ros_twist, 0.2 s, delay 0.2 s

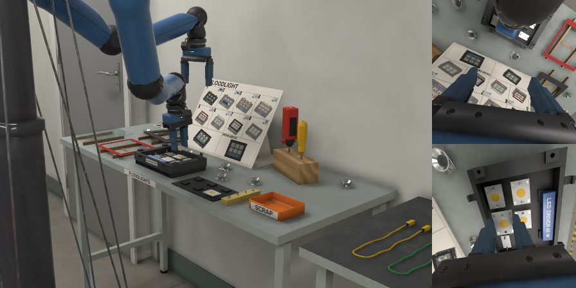R 517 -24 78, 7 -2 -100, -96 26 -7, 33. L 624 -22 292, 0 0 -100, 0 100 0, 94. Base. Camera -870 -1159 557, 79 56 -26, 58 -82 0

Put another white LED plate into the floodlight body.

right_twist: {linear: {x: 0.051, y: 0.105, z: -0.020}, angular: {x: 0.00, y: 0.00, z: 0.00}}
right_gripper: {position: 0.024}
left_twist: {linear: {x: 0.000, y: 0.000, z: 0.000}, angular: {x: 0.00, y: 0.00, z: 0.00}}
left_gripper: {position: 0.094}
cmd_vel: {linear: {x: 0.000, y: 0.000}, angular: {z: 0.00}}
